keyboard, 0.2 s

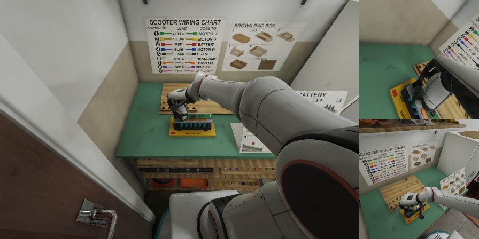R -12 542 506, -1 100 1, -56 -2 83, 8, tips 26 46 154, 25 87 156, 9 64 89, -14 61 79, -31 59 72. Base. Camera 635, 0 75 66, 100 0 0

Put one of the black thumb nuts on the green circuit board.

> f1 e4 x8
